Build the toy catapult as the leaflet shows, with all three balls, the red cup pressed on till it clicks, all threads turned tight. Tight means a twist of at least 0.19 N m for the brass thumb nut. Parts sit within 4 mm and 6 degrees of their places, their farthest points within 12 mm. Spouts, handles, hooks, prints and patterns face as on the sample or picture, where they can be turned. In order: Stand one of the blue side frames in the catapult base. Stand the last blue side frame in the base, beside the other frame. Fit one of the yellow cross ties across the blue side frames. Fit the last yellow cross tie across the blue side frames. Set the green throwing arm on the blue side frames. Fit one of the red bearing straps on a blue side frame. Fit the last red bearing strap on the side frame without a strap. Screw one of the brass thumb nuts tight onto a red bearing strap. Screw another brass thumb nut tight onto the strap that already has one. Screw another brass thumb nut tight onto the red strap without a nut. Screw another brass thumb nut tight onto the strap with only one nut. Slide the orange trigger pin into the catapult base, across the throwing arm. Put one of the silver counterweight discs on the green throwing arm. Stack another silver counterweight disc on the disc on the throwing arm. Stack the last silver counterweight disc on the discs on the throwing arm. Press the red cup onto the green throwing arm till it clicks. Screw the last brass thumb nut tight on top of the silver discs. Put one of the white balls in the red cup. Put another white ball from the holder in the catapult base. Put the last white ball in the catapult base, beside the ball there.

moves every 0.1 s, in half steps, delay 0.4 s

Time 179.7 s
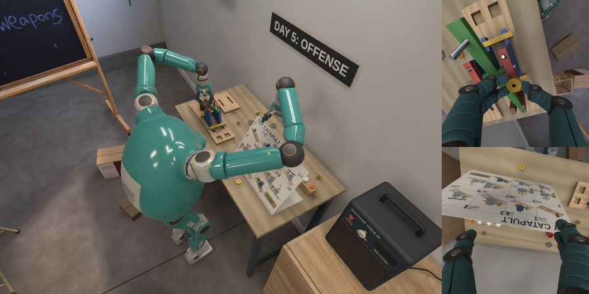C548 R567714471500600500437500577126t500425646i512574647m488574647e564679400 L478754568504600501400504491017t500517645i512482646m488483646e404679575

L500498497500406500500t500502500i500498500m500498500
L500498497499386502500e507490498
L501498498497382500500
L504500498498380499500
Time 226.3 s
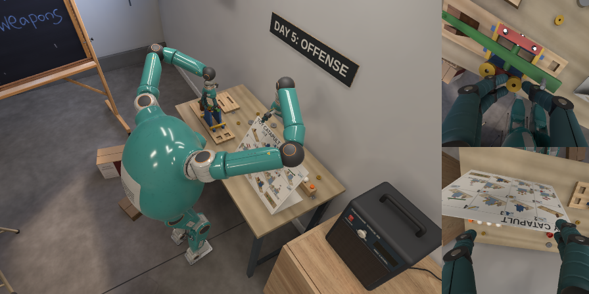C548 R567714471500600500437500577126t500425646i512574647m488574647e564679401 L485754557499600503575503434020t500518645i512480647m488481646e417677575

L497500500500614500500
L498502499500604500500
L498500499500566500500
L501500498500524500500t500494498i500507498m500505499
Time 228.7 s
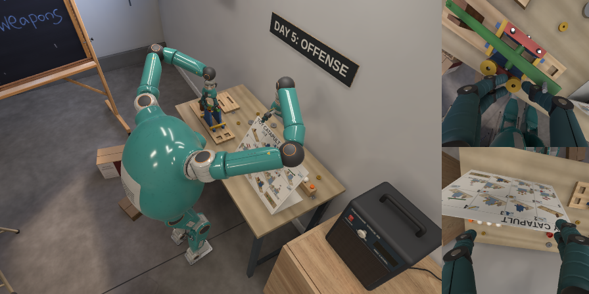C548 R567714471500600500437500577126t500425646i512574647m488574647e564679400 L486754557498600502588503452022t500519645i512480646m488480646e417677575

L498502499500592500500i500502499m500500499
L498502499500608500500t500495498i500504498m500501499
L498502499500610500500t500493498i500506498m500503499
L498500499500612500500m500503499e490504502
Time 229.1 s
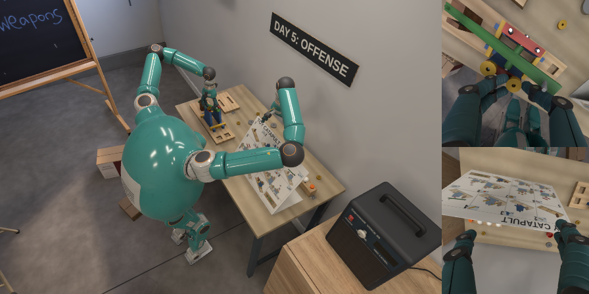C548 R567714471500600500437500577126t500425646i512574647m488574647e564679400 L486754557498600502584503445020t500518645i512481647m488481646e417677575

L497500500500614500500t500493498i500508498m500504499
L497500500500614500500m500505499
L497502500500604500500
L500500500500564500500e494500500
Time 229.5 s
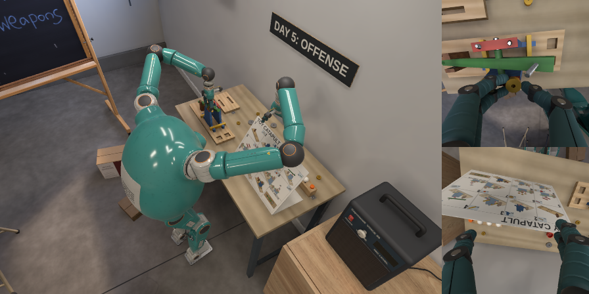C548 R567714471500600500437500577126t500425646i512574647m488574647e564679400 L485754557500600504525503403018t500517645i512481646m488482646e416678575

L501500498500526500500t500492497i500509497m500506498
Lt500491497i500510497
hold
L500502500500498500500t500493497i500507498m500505498
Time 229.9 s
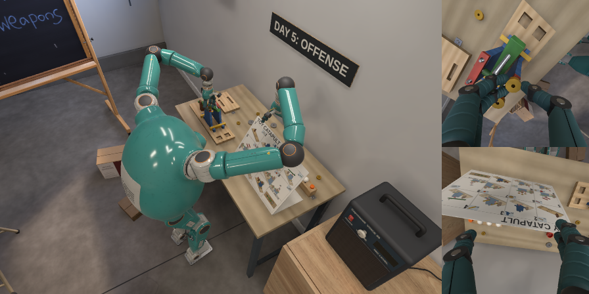C548 R567714471500600500437500577126t500425646i512574647m488574647e564679400 L485754557502600503447504416017t500516645i512481647m488482646e413680576

L500502500500494500500t500498499i500502499m500502499
L501500498500484500500t500501500i500499500m500499500
L501500498500450500500t500502500i500497500m500498500
L503498500500414500500t500502500i500497500m500497500
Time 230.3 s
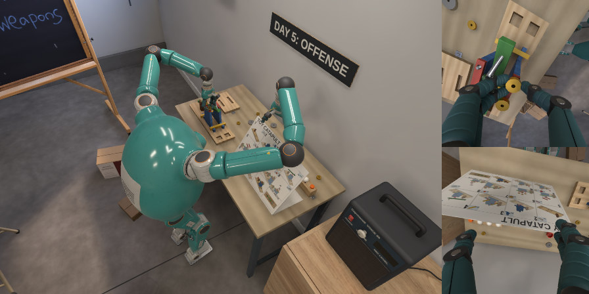C548 R567714471500600500437500577126t500425646i512574647m488574647e564679400 L485754557503600503437504422017t500516645i512482646m488483646e413680576

L503498500500394500500e511490496
L503500500500390500500i500499500
L503500500500390500500t500502500m500501500
L502502501500390500500m500500501e511490496
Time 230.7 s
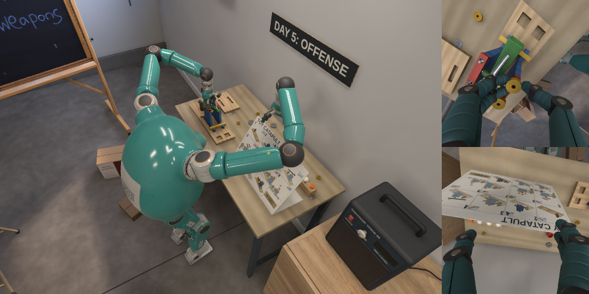C548 R567714471500600500437500577126t500425646i512574647m488574647e564679400 L485754557502600504460504408021t500519645i512480646m488480646e414680576

L503500503500390500500
L502498501498398499500t500501500
L502498501500436500500
L500500500500476500500
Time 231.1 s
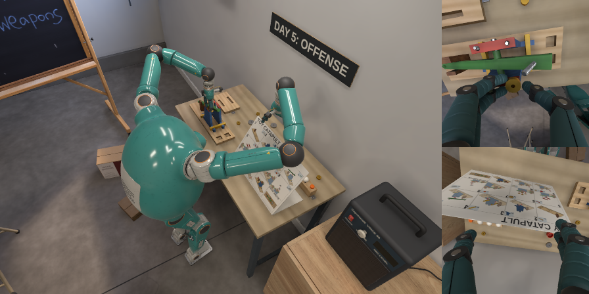C548 R567714471500600500437500577126t500425646i512574647m488574647e564678400 L485754557499600504539504408024t500520645i512479646m488479646e416678575

L500500500500496500500
L500500500
L500500500500502500500t500497500i500503500m500505499
L500500497500508500500t500496500i500504500
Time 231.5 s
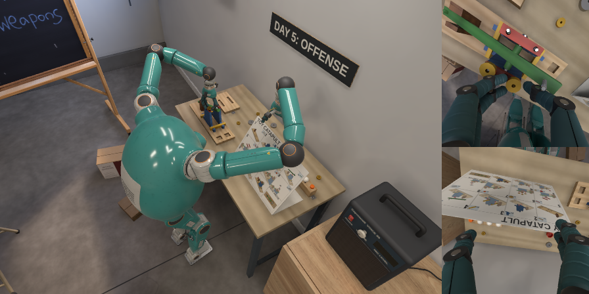C548 R567714471500600500437500577126t500425646i512574647m488574647e564679400 L486754557498600502584503446025t500521645i512479646m488479647e417677574

L500500497500520500500i500504500
L498502499500552500500t500499499i500501499m500502499
L498504499500586500500t500496498i500503498m500504498e496504502
L498502499500600500500t500492497i500507498m500506498
L498500499500602500500m500506498
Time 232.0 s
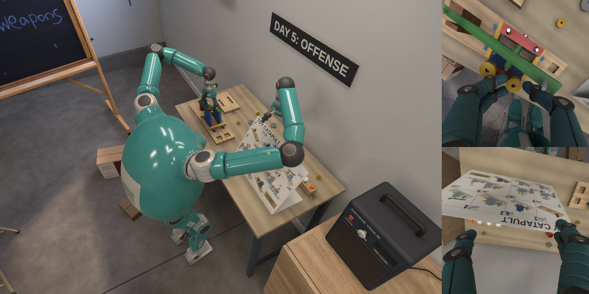C548 R567714471500600500437500577126t500425646i512574647m488574647e564679400 L485754557498600502583503444021t500519645i512480646m488481647e417677575

L498500499500604500500t500493498i500510498e490504502
L498500499500604500500t500495498
L498500499500602500500t500497499i500509497m500504499
L498500499500596500500t500495498e494504500
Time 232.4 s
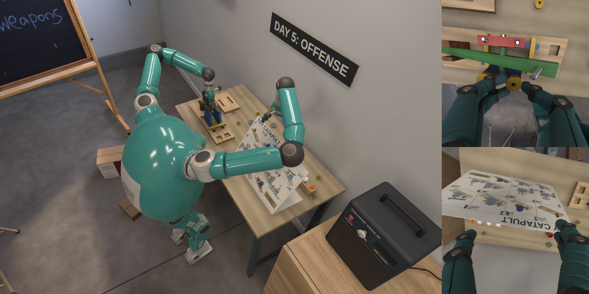C548 R567714471500600500437500577126t500425646i512574647m488574647e564679400 L485754557499600503542503409017t500517644i512480646m488485645e416678575

L498500499500560500500t500494498i500510497m500505499
L501502498500524500500t500493498
Lm500505498
hold
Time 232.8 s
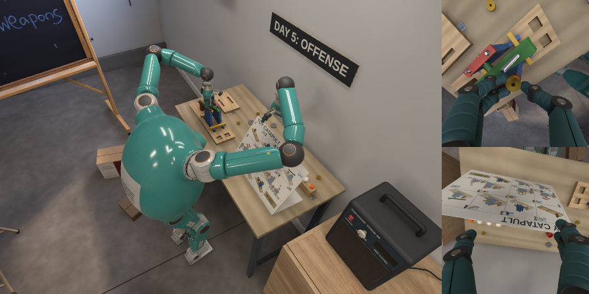C548 R567714471500600500437500577126t500425646i512574647m488574647e564679400 L485754557502600504467504406016t500516644i512480647m488485645e414680576

L500500500500500500500
hold
hold
hold
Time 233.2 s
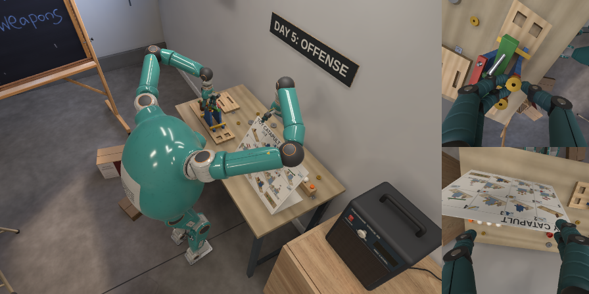C548 R567714471500600500437500577126t500425646i512574647m488574647e564679400 L484754557503600504443505418016t500517645i512481646m488486645e413679575

L500500500
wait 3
Li500509497m500504499
L501500498500496500500t500497499i500504499m500502500
L503500497499484502500t500501500i500499500m500499500
L504500495499450502500t500502500i500498500m500499500
L503500497500416500500t500502500i500498500m500498500
L503500500501400498500e508490497
L503500500500396500500
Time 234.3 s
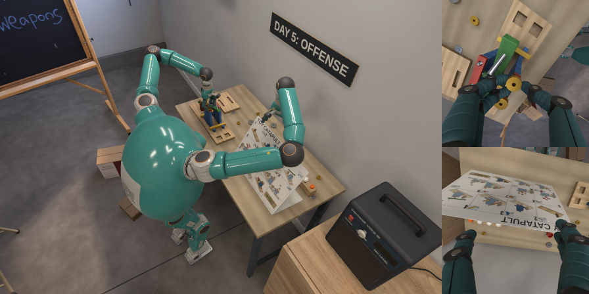C548 R567714471500600500437500577126t500425646i512574647m488574647e564679400 L484754557503600504444504417016t500517645i512481646m488486646e413679575

L503498500500394500500i500501500m500502499
L501500498500394500500
L503500500500394500500m500503498e505490497
L502500501500400500500m500504498
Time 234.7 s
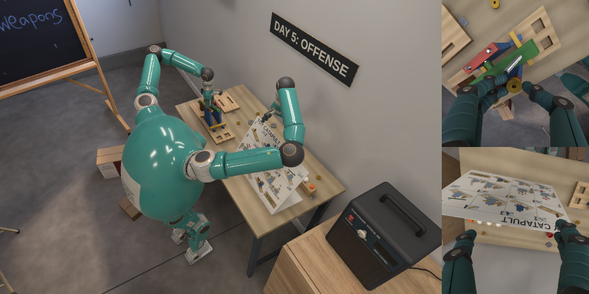C548 R567714471500600500437500577126t500425646i512574647m488574647e564679400 L485754557501600504493504400022t500519645i512479646m488482646e415679575

L502498501501438498500
L500502500500478500500m500501500
hold
Lm500499501
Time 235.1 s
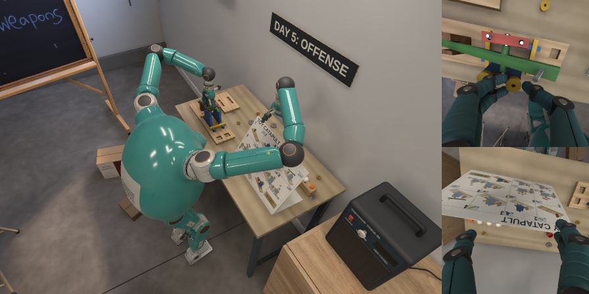C548 R567714471500600500437500577126t500425646i512574647m488574647e564679400 L485754557498600503566503425022t500519645i512479646m488482646e417677575

L500500500500502500500t500498501i500504500m500500502
L502500501500508500500t500499500i500502500m500499501
L503500503500520500500t500495498i500505498m500502499
L502502501500554500500t500494497i500505498m500503498
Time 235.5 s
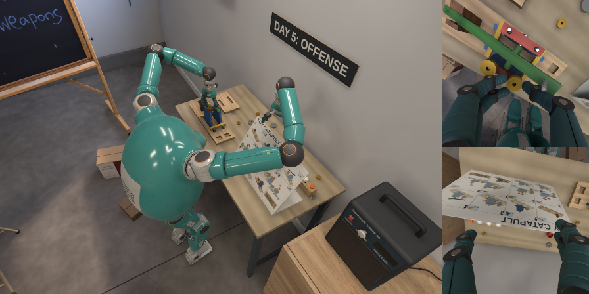C548 R567714471500600500437500577126t500425646i512574647m488574647e564678400 L486754557498600502584503446021t500519645i512479646m488484645e417677574

L498502499500586500500t500497499i500503499m500502500e499506502
L498502499500598500500t500497499i500504499m500502500
L498502499500602500500t500496499
L498500499500602500500i500505499m500504499e492500501
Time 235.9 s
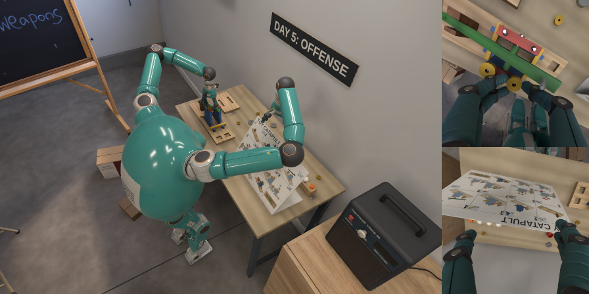C548 R567714471500600500437500577126t500425646i512574647m488574647e564678400 L486754557498600502577503436018t500518645i512481646m488483646e417677575

L498500499500602500500t500495498i500506498
L498502499500602500500t500494498i500507498m500505498
L498502499500596500500m500506498
L498502499500560500500t500493498i500509498m500507498
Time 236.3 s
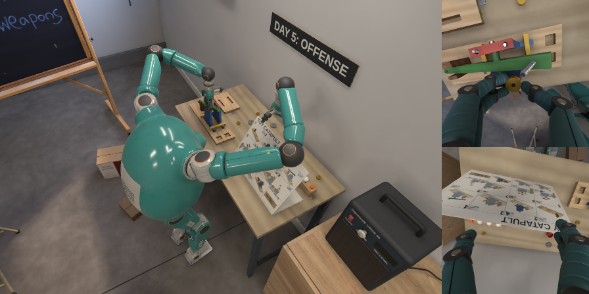C548 R567714471500600500437500577126t500425646i512574647m488574647e564678400 L485754557500600504514504401018t500517644i512481646m488483646e416679575

L501502498500522500500
L501502498i500508498
hold
L500500500500500500500
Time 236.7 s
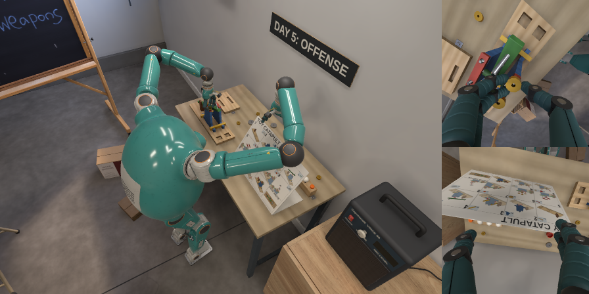C548 R567714471500600500437500577126t500425646i512574647m488574647e564679400 L485754557503600504447504415017t500517644i512481646m488484646e414680576

hold
hold
hold
L500500500
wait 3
Lm500505498
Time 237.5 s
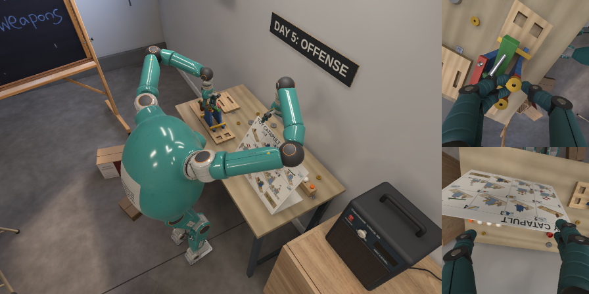C548 R567714471500600500437500577126t500425646i512574647m488574647e564679400 L485754557503600504443505418017t500517644i512482646m488484646e413680576

L501502498500496500500t500496499i500503499m500503499
L503502497499486502500t500501500i500499500m500499500
L503500497497452500500t500502500i500498500m500498500
L503500497498416499500t500502500i500498500m500498500
L504500498500398500500e510492498
L503500500500396500500
L503500500500396500500
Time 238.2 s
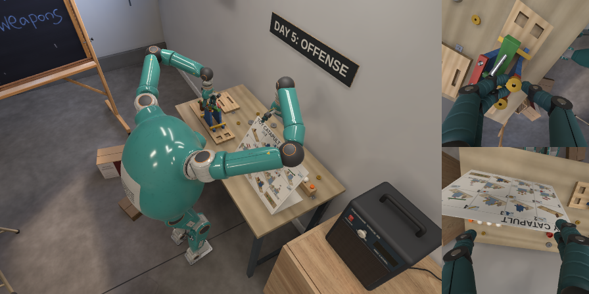C548 R567714471500600500437500577126t500425646i512574647m488574647e564678400 L485754557502600504447504415018t500517645i512481646m488483646e414680576

L502498501500394500500m500502499e508492497
L502500501500394500500m500503499
L502500501500404500500
L500502500500438500500m500503499
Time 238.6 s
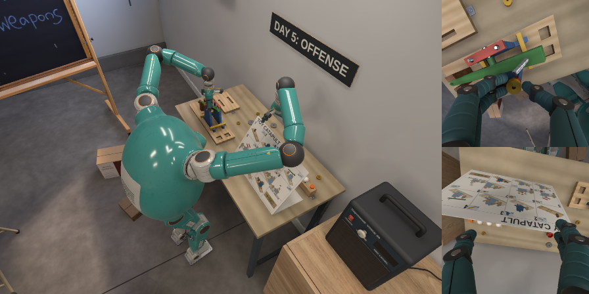C548 R567714471500600500437500577126t500425646i512574647m488574647e564679400 L486754557501600503514503401022t500519645i512480646m488480646e415679575

Lm500501500
hold
hold
L502500501500508500500t500501501m500498501
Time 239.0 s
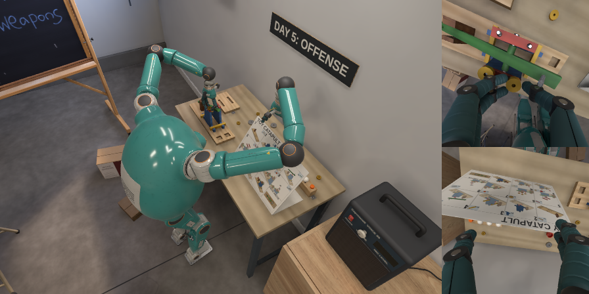C548 R567714471500600500437500577126t500425646i512574647m488574647e564678400 L486754557499600502578503438022t500519645i512480646m488481646e417678575

L502500501500522500500t500497499i500503499m500501500
L501502498500554500500t500492498i500506499m500505499e504498498
L498502499500584500500t500490497i500508498m500507498
L498502499500598500500
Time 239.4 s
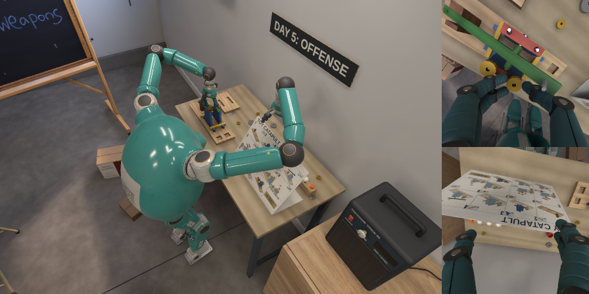C548 R567714471500600500437500577126t500425646i512574647m488574647e564678400 L486754557499600502584502446021t500519645i512480646m488482646e417678575

L497502497500602500500t500492497i500509498m500507498
L497500500500604500500e492500501
L497500500500602500500
L497500500502604501500m500507498
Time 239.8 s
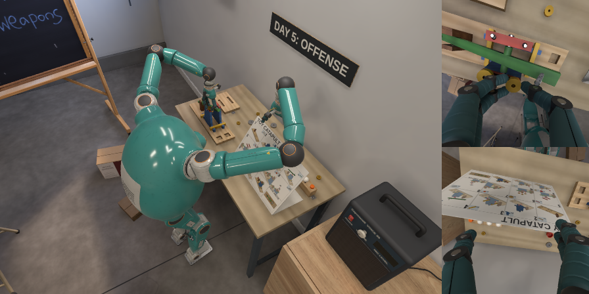C548 R567714471500600500437500577126t500425646i512574647m488574647e564678400 L486754557499600503558503419018t500517644i512481646m488482646e417678575

L497502500502596501500
L500502500500562500500
hold
hold
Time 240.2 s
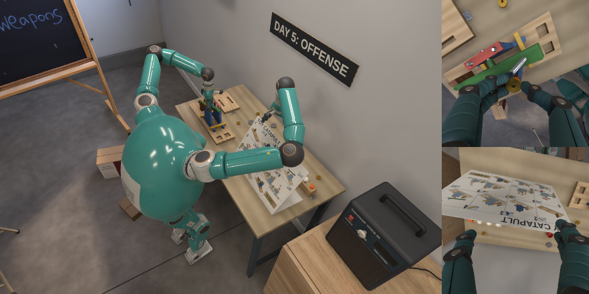C548 R567714471500600500437500577126t500425646i512574647m488574647e564679401 L485754557501600503486504401017t500516644i512482646m488483646e415679575

hold
L501500498500496500500t500496499i500504499m500504499
L501500498500486500500t500499500i500500501m500501500
L501500498500450500500t500501500i500498500m500499500
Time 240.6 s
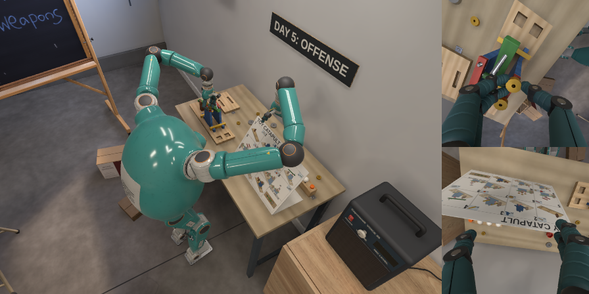C548 R567714471500600500437500577126t500425646i512574647m488574647e564679400 L485754557503600503443504418017t500516644i512482646m488483646e414681576

L503500500500414500500t500502500i500497500m500498500e508488497
L503500500500398500500
L503498500500396500500
L503500500500394500500
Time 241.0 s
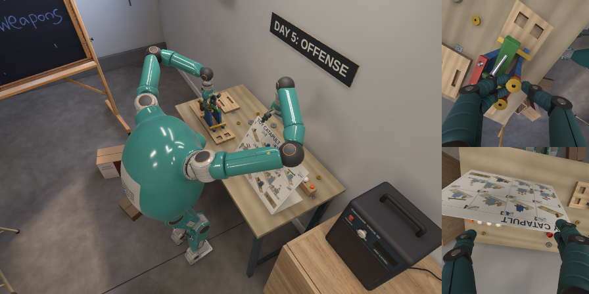C548 R567714471500600500437500577126t500425646i512574647m488574647e564679400 L485754557503600504447504415018t500517645i512482646m488482646e414681576

L502500501498396499500e508494497
L502500501498394499500m500501499
L502500501500402500500
L502500501500438500500
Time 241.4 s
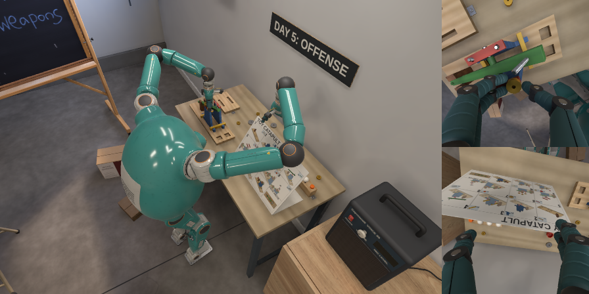C548 R567714471500600500437500577126t500425646i512574647m488574647e564679400 L485754557500600504514504401022t500519645i512479647m488480646e416679575

L502500501500478500500
hold
hold
L498500499500508500500t500498501i500504500m500502501
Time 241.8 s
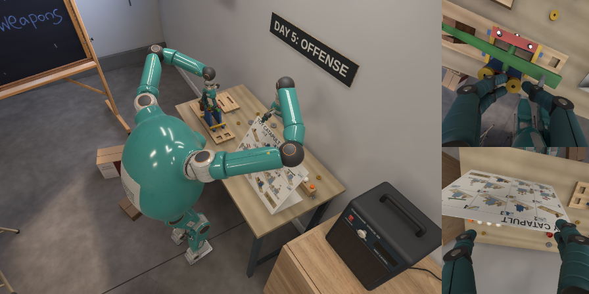C548 R567714471500600500437500577126t500425646i512574647m488574647e564678400 L486754557498600502579503438023t500519645i512479647m488480646e417678575

L500500497500522500500i500505500m500503501e503492497
L498502499500554500500i500504500m500503501
L498502499500586500500t500498499i500502499m500501500
L497502497500600500500t500494497i500505498m500502499
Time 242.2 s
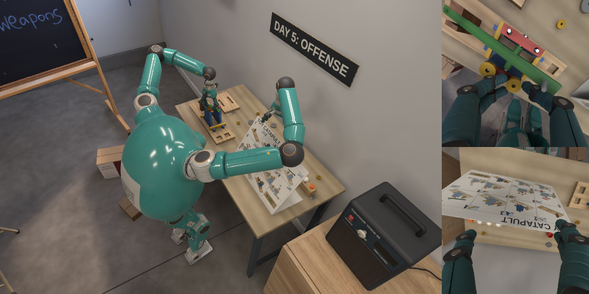C548 R567714471500600500437500577126t500425646i512574647m488574647e564678400 L486754557498600502584503446022t500519645i512479647m488480646e417678575

L497502497500602500500t500492496i500507497m500504498
L498500499500602500500i500508497m500505498e492500501
L497500500500604500500
L498498499500604500500t500496499i500506498m500503499
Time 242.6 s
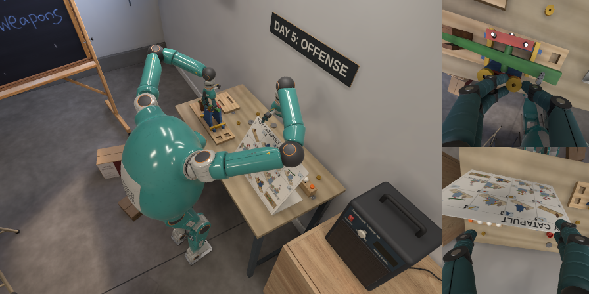C548 R567714471500600500437500577126t500425646i512574647m488574647e564679400 L486754557499600503558503419019t500518646i512480647m488482647e417678575

L497500500500596500500
L500500500500560500500
Lt500495498
L501500498t500493497i500506498m500504498
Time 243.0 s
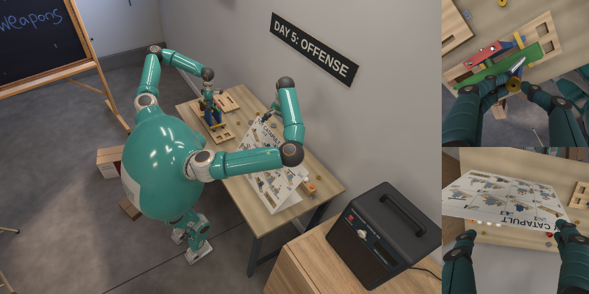C548 R567714471500600500437500577126t500425646i512574647m488574647e564678400 L485755557501600504486504401017t500516644i512481646m488483646e415680575

L501500498500500500500t500492497i500507498m500505498
Lt500494498i500506499m500504499
L501500498500496500500t500498500i500502500m500501500
L501500498500486500500t500501500i500499500m500499500
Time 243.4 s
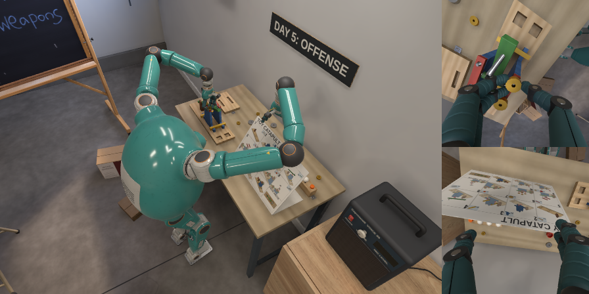C548 R567714471500600500437500577126t500425646i512574647m488574647e564678400 L485755557502600503443504418018t500517645i512481646m488483646e413681576

L503500500500450500500t500503500i500498500m500498500e505488497
L503498500500414500500i500498500m500498500
L503498500500398500500i500498500
L501500498500396500500i500501500
L503500500500396500500i500501500
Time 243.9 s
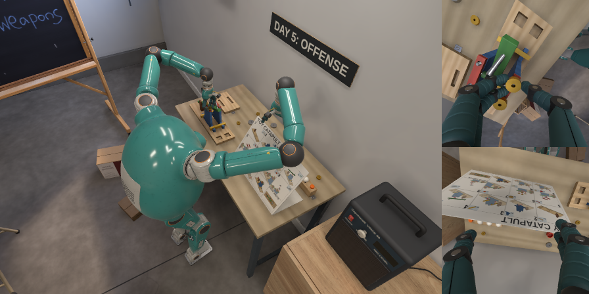C548 R567714471500600500437500577126t500425646i512574647m488574647e564678400 L485754557502600503447504415019t500517645i512481646m488482646e413681576

L502500501500394500500e508490497
L502500501500394500500
L502500501500402500500t500501500
L502500501500438500500
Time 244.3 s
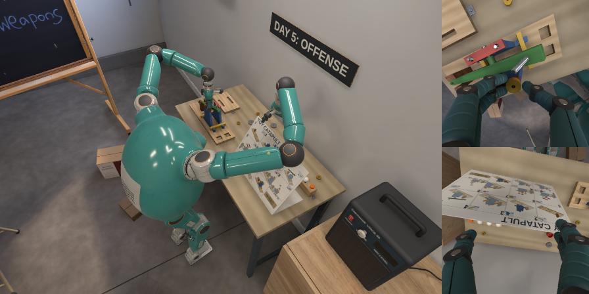C548 R567714471500600500437500577126t500425646i512574647m488574647e564678400 L485754557500600504513504401023t500520645i512479646m488480646e415679575

L500500500500478500500
L500500500
hold
L500500500500502500500t500497500i500504500m500504500
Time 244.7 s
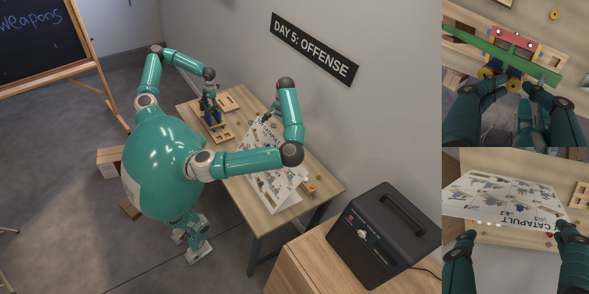C548 R567714471500600500437500577126t500425646i512574647m488574647e564678400 L486754557498600503579503438023t500520645i512480646m488480646e417678575

L500500500500508500500t500499500i500502500m500501500
L500500500500520500500t500496499i500504499m500503499
L498502499500550500500t500493498i500506498m500506498e497500500
L498502499500580500500t500495498i500505498m500504498
L498502499500596500500t500498499i500504499m500502500
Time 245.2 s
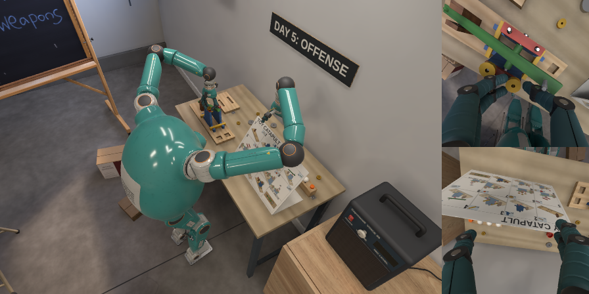C548 R567714471500600500437500577126t500425646i512574647m488574647e564678400 L486754557498600502584503446023t500520645i512480647m488480646e417678575

L497502497500600500500t500497499e493504502
L498500499500598500500i500505498m500503499
L498500499500598500500t500495498i500506498
L497500500500598500500t500494498m500505498e492504501
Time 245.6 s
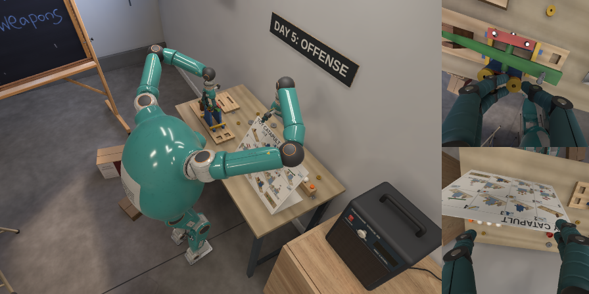C548 R567714471500600500437500577126t500425646i512574647m488574647e564678400 L485754557499600503560503420018t500517644i512482646m488483646e417679575

L497502500500592500500t500497499i500504499m500502499
L500500500500558500500
hold
Lt500496498i500505498m500504499
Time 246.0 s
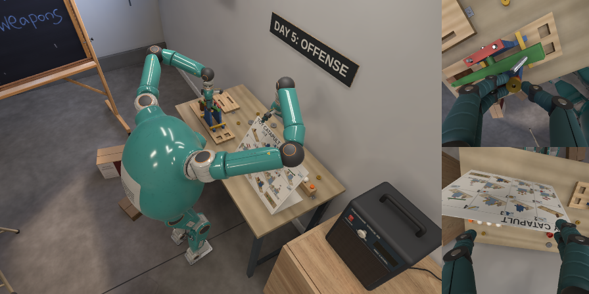C548 R567714471500600500437500577126t500425646i512574647m488574647e564679400 L485754557501600504491504400018t500517644i512482646m488483646e415680576

L501500498500500500500t500497499i500504499m500503500
Li500503499
L501500498500496500500t500499500i500501500m500501500
L500500500500486500500t500501500i500499500m500499499
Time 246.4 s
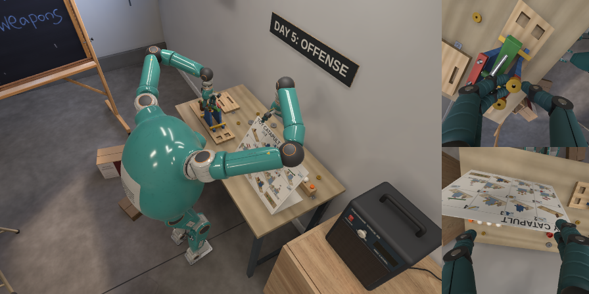C548 R567714471500600500437500577126t500425646i512574647m488574647e564679400 L485755557502600503449504414018t500517644i512482646m488482646e414681576

L501500498500454500500
L503498500500420500500i500499500m500499500e507492498
L503498500500404500500
L503500500500400500500
L502500501500400500500e508490497
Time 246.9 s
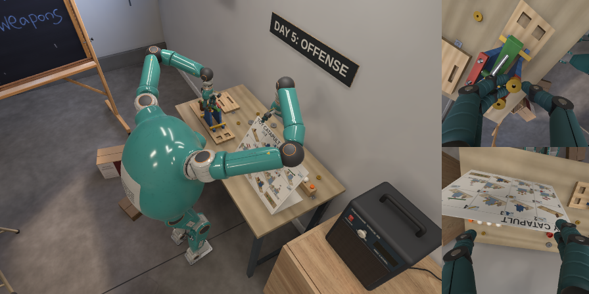C548 R567714471500600500437500577126t500425646i512574647m488574647e564679400 L485754557502600504453504412019t500518644i512481646m488482646e414681576

L502500501500400500500m500501499
L502500501500400500500
L502500501500406500500
L502500501500442500500m500501500
